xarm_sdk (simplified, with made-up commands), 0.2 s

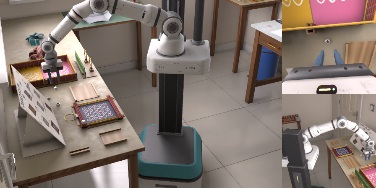R 191 -657 72, -1 1 -100, -49 87 1, 32. Base. Camera 1871 86 1037, -85 -12 -52, -13 99 -2
arm.set_servo_cartesian([190.9, -656.9, 71.6, 179.2, -0.1, -151.0])
arm.set_gripper_position(251)
base.move(0.0, 0.0, 0.0)

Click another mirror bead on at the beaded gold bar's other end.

arm.set_servo_cartesian([173.6, -671.1, 71.4, 179.4, -0.4, -151.0])
